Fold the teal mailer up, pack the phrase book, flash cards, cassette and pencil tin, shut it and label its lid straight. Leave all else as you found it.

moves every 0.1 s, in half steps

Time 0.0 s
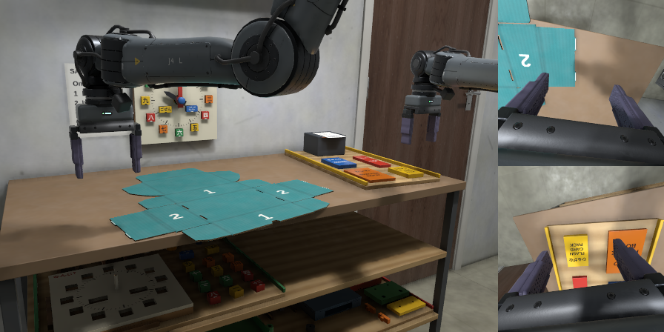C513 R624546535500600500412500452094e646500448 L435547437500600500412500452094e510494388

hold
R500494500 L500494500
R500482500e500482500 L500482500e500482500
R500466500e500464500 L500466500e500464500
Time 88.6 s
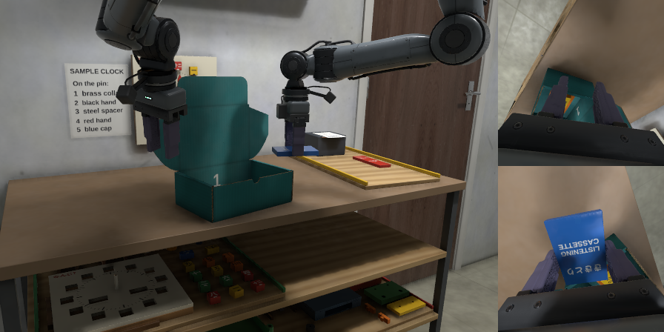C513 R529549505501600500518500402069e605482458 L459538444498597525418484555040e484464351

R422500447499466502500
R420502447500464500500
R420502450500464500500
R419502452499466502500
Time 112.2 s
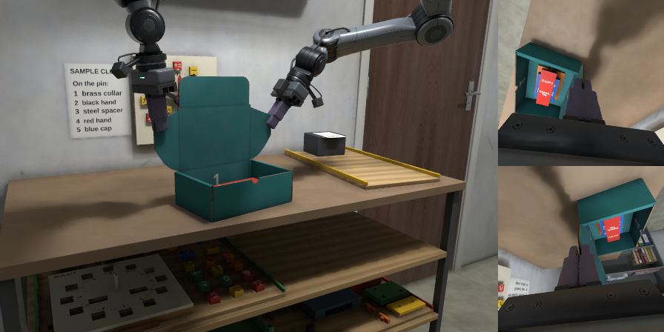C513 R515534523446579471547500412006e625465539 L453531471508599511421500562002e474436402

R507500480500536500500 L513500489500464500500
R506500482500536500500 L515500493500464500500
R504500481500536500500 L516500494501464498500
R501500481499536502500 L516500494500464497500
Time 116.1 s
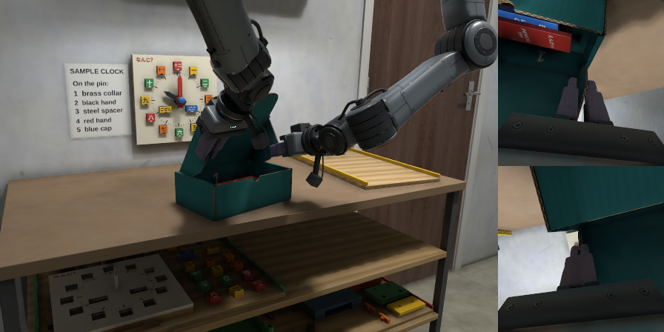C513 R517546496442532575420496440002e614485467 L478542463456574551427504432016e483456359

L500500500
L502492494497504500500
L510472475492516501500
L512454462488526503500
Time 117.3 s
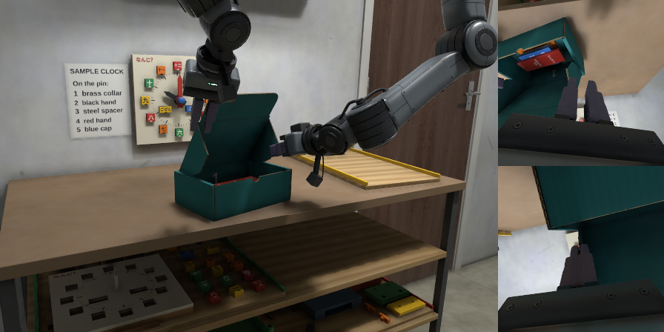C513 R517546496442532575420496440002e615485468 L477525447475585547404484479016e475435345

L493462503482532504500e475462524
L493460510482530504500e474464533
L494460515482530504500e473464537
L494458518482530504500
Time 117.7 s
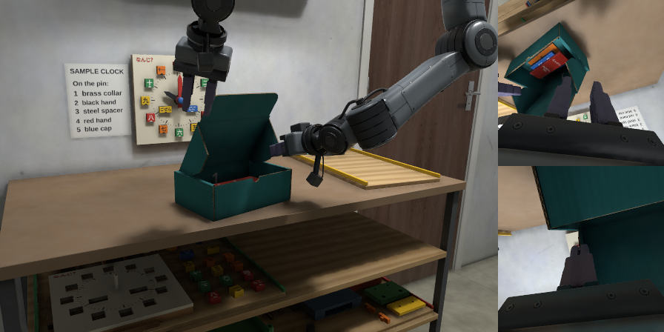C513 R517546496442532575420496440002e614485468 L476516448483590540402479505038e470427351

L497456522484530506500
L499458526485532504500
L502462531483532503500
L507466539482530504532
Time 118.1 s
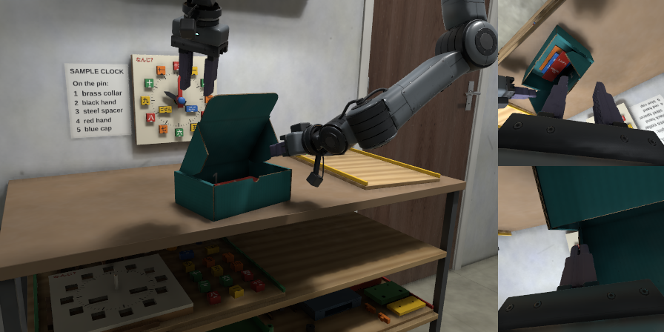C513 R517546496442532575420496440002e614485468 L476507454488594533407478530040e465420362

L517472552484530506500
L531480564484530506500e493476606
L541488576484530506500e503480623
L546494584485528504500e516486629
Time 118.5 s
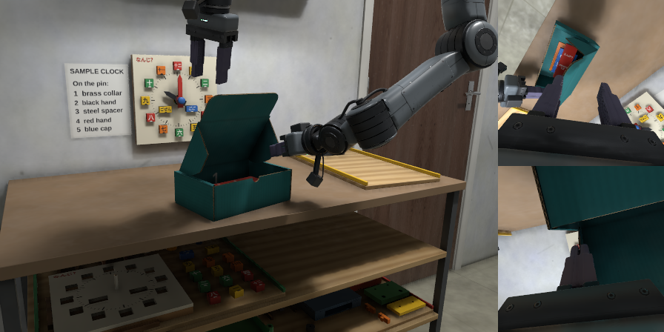C513 R517546496442532575420496440002e614485467 L482502468491597523418479553061e464415385

L549498586485526504500e525488626
L545506581485528504500e535478623
L534534559485530504500e537482603
L521556532487526505500
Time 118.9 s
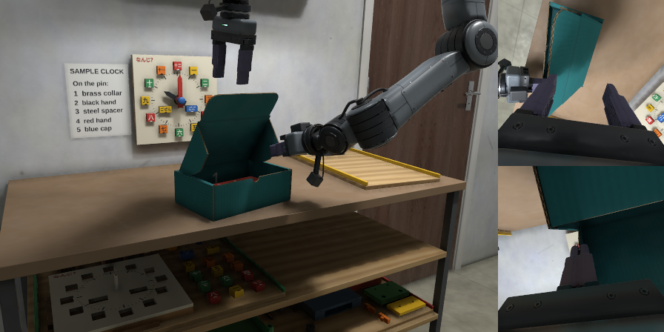C513 R517546496442532575420496440002e614485468 L491505484492599513432485572072e471412411

L518560503492514501500
L518552486496504499500
L516552474495500497500
L517556476496500495500
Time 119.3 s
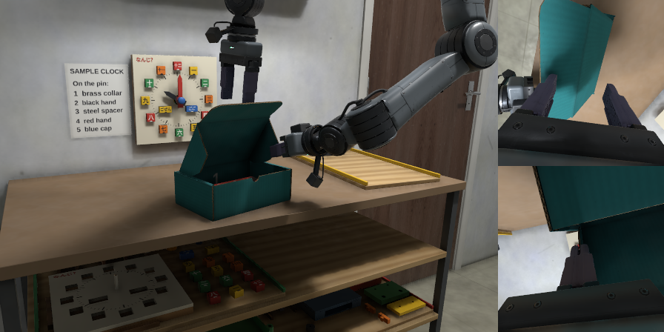C513 R517547496442532575420496440002e614486467 L495517483493599508437490577072e474418415

L512560484495498497500
L505562493495498497500
L497560505495500497500
L493546507495500497500
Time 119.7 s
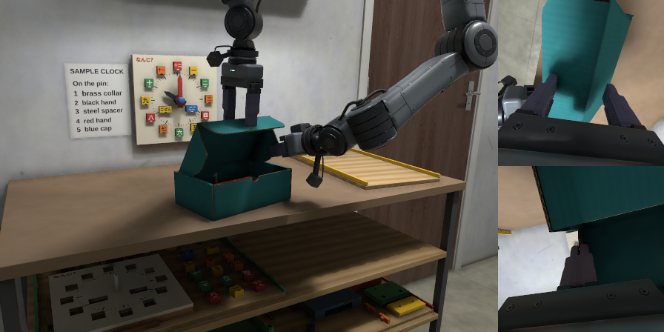C513 R517547496442531575420496440002e614486467 L496529481497600504437495577072e477425418

L501508498500500500500
L507474490505500503500
L504458491507498505500e481472482
R500498500502500501514 L501460496507498505500e485470487
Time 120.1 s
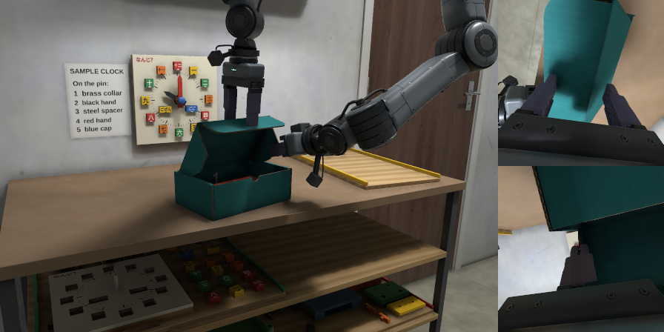C513 R517546496442531576420496440002e614486467 L497526481496600505437493577072e476423416

L498476499e491484491
R500500500
hold
hold
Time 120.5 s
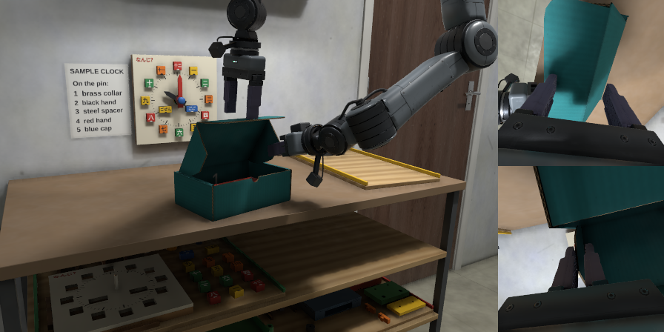C513 R517546496442531576420496440016e614485467 L497523480495600507436491577072e475421415

hold
R508496489
R529486459e533484457
R546478442498498499500e557472440
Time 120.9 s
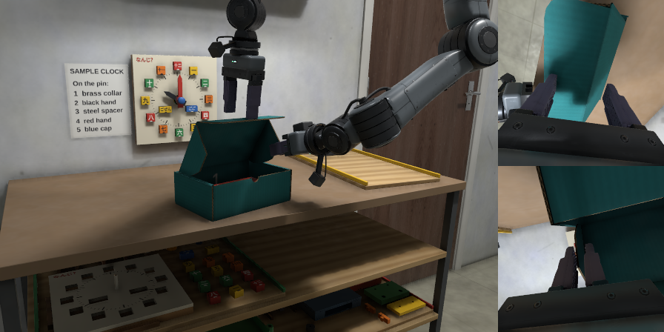C513 R519545493442531576420496440016e617484464 L497523481495600507436491577072e475421415

R547484458495490494500e572478482
R536492494492480487500e576488535
R524500517490474486500e573492567
R519506526489472485484
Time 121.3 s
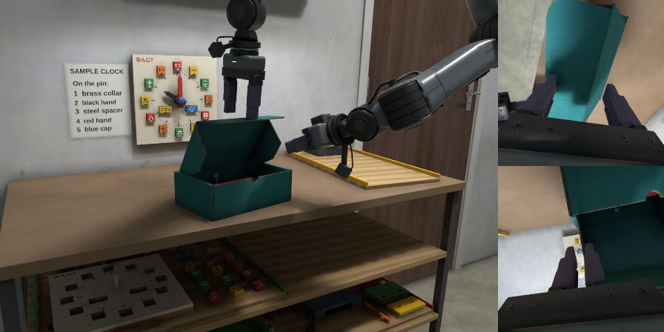C513 R528543489436540566428499431016e633480467 L497523480495600507436491577072e475421415

R516508529489470485500
R514506525490474486500
R508504513496486492500
hold
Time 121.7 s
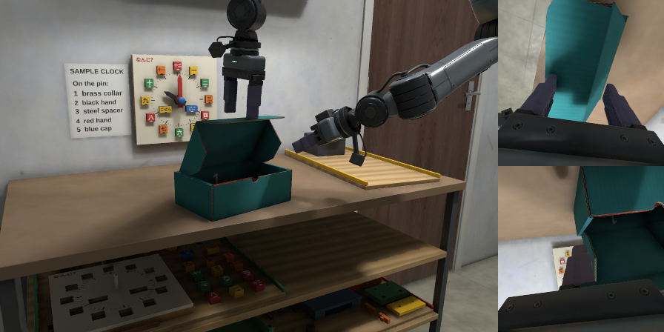C513 R531544494430550551441500419000e642478482 L497523481495600507436491577072e475421415

hold
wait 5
L498500499
hold
hold
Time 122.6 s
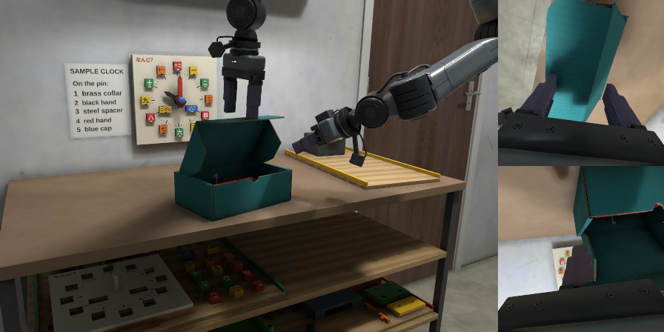C513 R531544494430550551441500419000e642478482 L497523480495600507436491577072e475421415

R470514521 L498502499
R445528539
R441534534
R460538515
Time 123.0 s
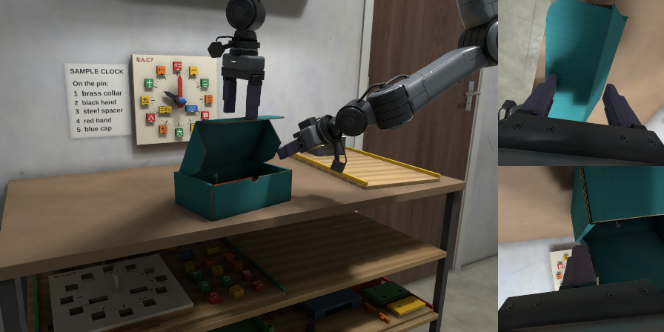C513 R521550500430549552441500419000e634482483 L496523480495600507436491577072e475421415

R480532503498498499500
R493522500 L500504500
R500518500 L495516504
R501518498 L491532509
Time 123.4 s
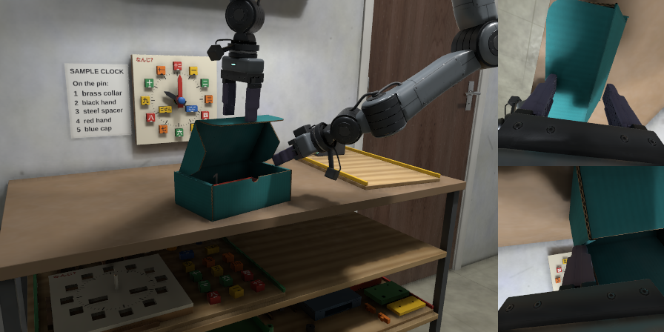C513 R519554501429549551441500419000e630483483 L496525481495600506436492577072e475422415

R502518497 L491542509
L493546507
R506518495 L490544510
L488542513
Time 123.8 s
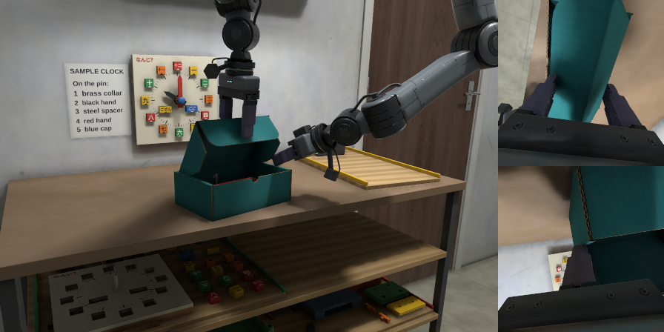C513 R518554501429548551441499419000e630483483 L494534483495600506436492577072e478428418

L496542502507500507500
L509542487512500511500
L518546478516500512500
L516546482516500512500e497526476
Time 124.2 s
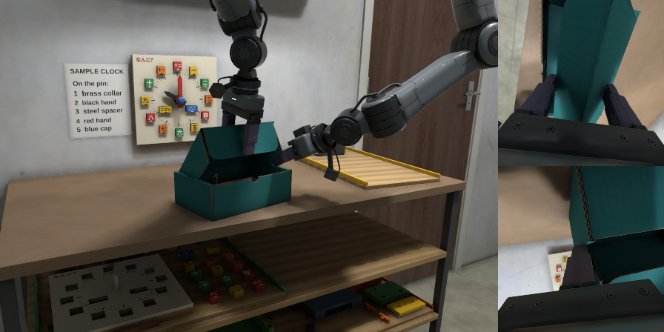C513 R518554501429548551441499419000e630483483 L495543482487598515437480575073e479433415

L513550482513500512500e503526485
L509550487512500511500
L506534492508500506500
hold
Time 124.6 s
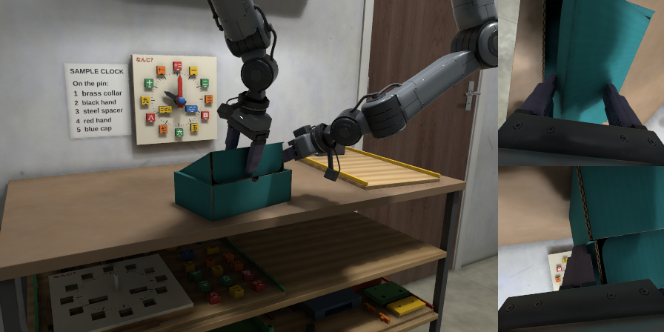C513 R518554501429548552441499419000e630483483 L497551480481595523439470573073e479438412

hold
L501504496
L502504494497500498521
L506502492489500492500
L509502487480500486500
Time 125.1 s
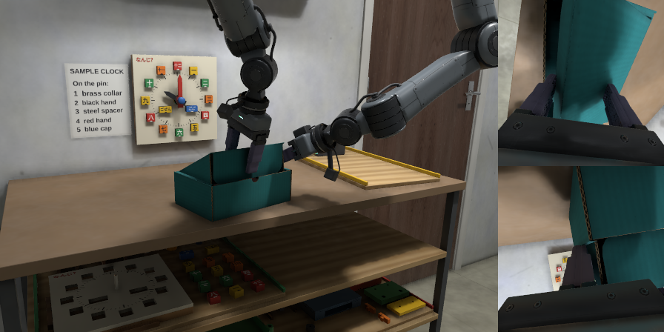C513 R518554501429548551441499419000e630483483 L497551480483596521438473574074e480438412

L513500482478500482500
L510500485482500484500
L509512487488500489500
L512528484
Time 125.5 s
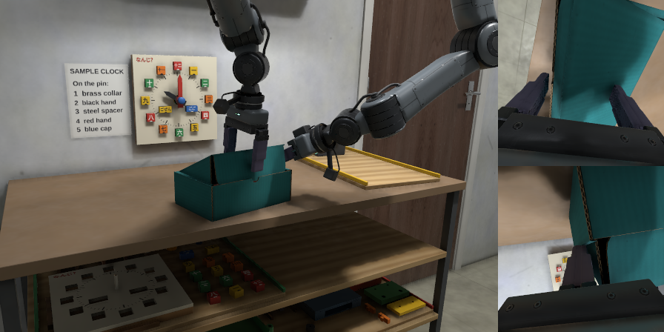C513 R518554501429548551441499419000e630483483 L498551478492599509436488576094e481439415

L510534485
L508534489
L506526492
L505518493
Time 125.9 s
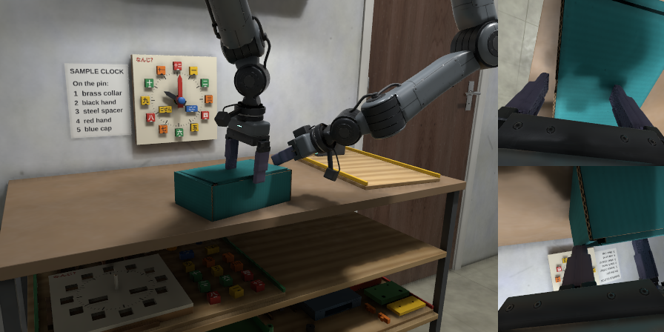C513 R518554501429548551441499419000e630483483 L499557477493599509436488576094e484442415

L505512493
L505512493
hold
hold
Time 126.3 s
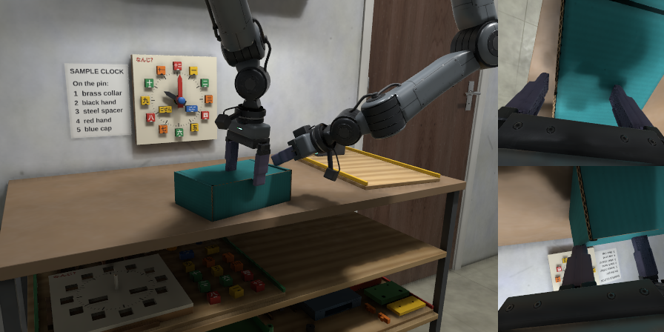C513 R518554501429548551441499419000e630483483 L499558477492599510436488576094e484443415

R517484507503498490526 L503468492e486476502
R530454526506496485500 L497432490495500497460
R543452557512494479500 L467430488499494492460
R556476579520492472500e544474563 L436452479502488487460
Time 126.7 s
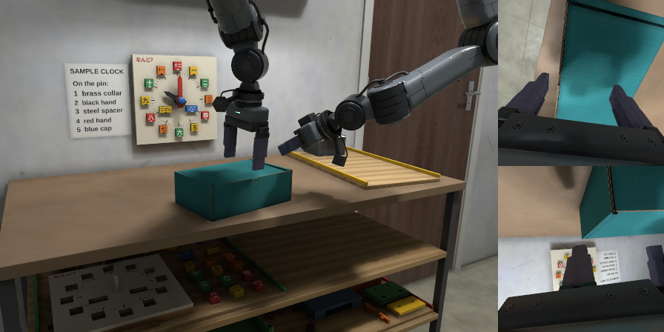C513 R524547507433552552444510418000e637481488 L497548475495600508435490575094e478436412

R563490584521490471500e540472568 L420470465502484484500
R564492585521490471500e540468565 L418480464503484482500
R568492588523492472500e535466562 L417482468503484482460
R566492586523492472500 L416482467503484482460
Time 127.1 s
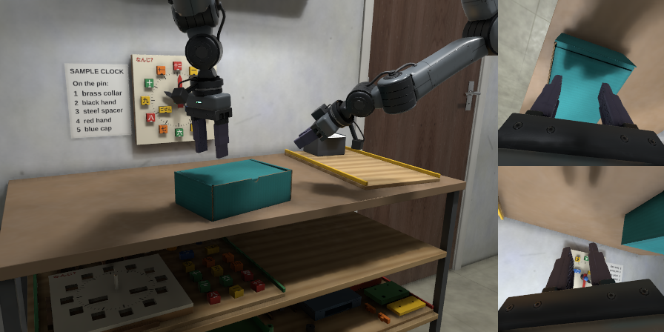C513 R539545526441557557455535418026e646474503 L479542467506599510425498566050e471431399

R565492588523490472500 L415482464503484482460
R565492588524490470500 L420484467503484485465
R565492588522492469500 L452490481501490491500
R563492587521492471500
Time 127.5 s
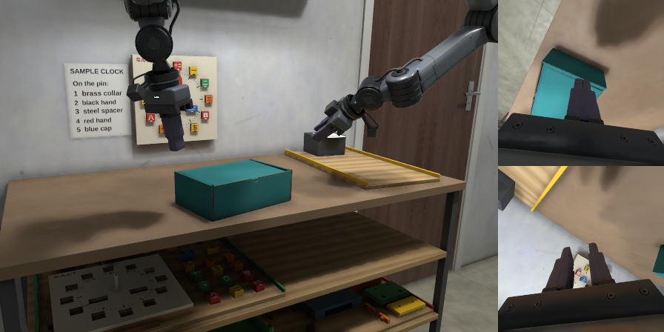C513 R553543545450560562471557423026e652464516 L463539461516598513419505558000e468429392

R567490589523492472500
R565490588523490472500 L502502501
R564490585521490471500e509450556
R565490588521492471500e504452552
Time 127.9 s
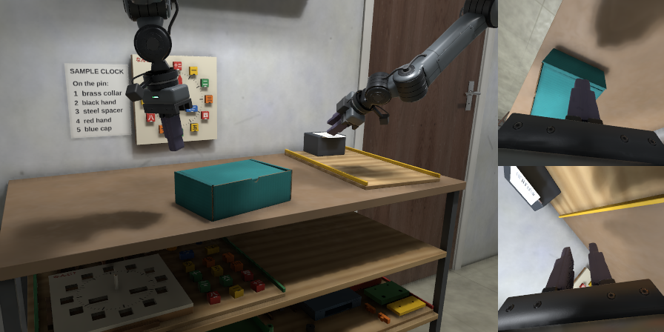C513 R567541564458559569491573432026e656454528 L464539461516598513419505558000e468429392

R565490588523492472500e502454546
R564490585523490472500
R564490585522490469500
R561490580521492471500
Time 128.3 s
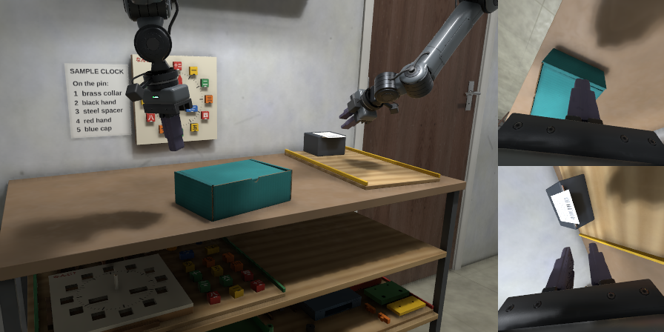C513 R582538584465555576513583446026e656443537 L464539461516598513419505558000e468429392

R536492550513496485500
R511498515
hold
hold
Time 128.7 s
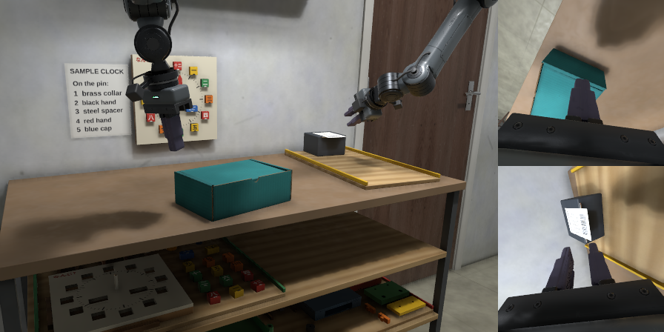C513 R586537590467553578520585451026e656441539 L464539461516598513419505558000e469429393

R496520519514500505500
R490542537526502509500
R487550540531502512500
R487546542532500513500
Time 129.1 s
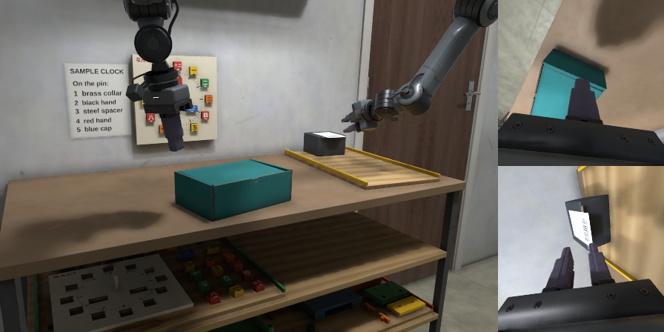C513 R585544597465538586515592464026e651456530 L464539461516598513419505558000e469429393

R487546542531500512500
R485542541528502513500
R484530536519502508500
R485518531510500503500e437538477
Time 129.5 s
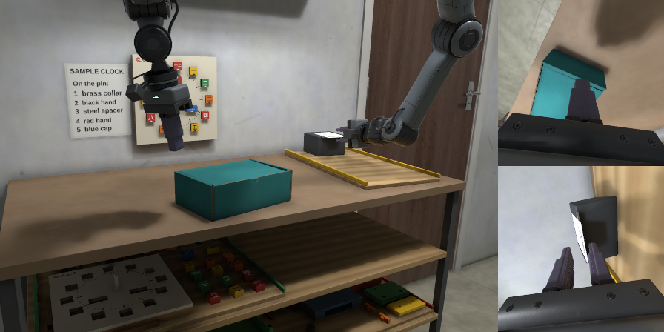C513 R581553605463518591507598483026e632474520 L463539461516598513419505558000e468429393

R491510533506500502500
R489510529503500502500
R492506519
R497500508
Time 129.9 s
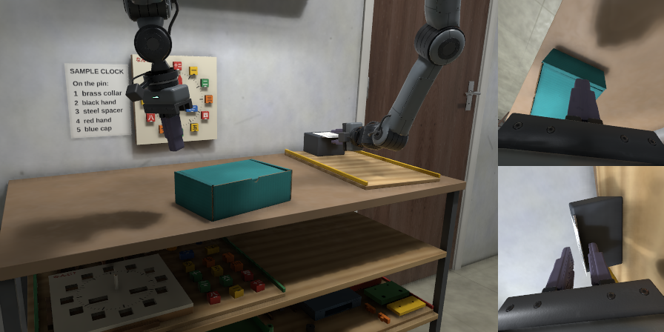C513 R579555611463514592505599487026e623479519 L463539461516598513419505558000e468429393

hold
R500500500500500500474
hold
R500500500
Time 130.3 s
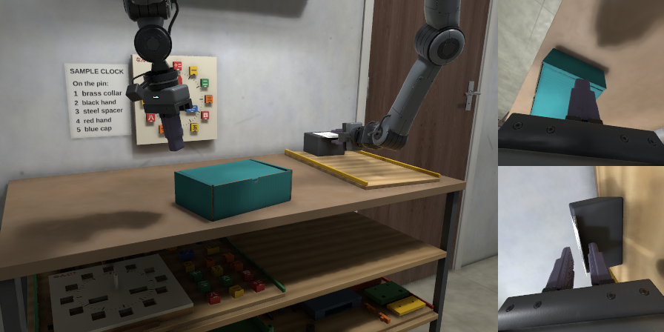C513 R579555611463515592505599487021e623478519 L464539461516598513419505558000e468429393

hold
hold
hold
hold
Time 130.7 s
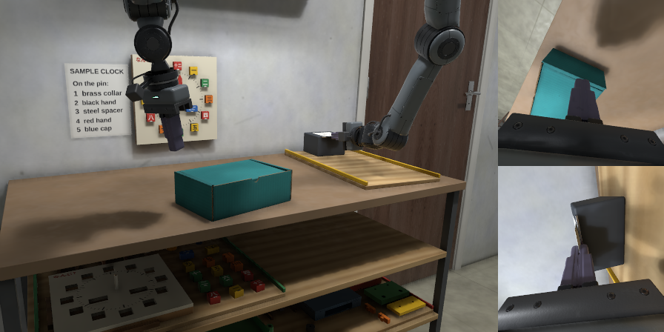C513 R579554611463514592505599487000e623478519 L464539461516598513419505558000e468429393

hold
R504492491
R508478481
R514466466495500497500
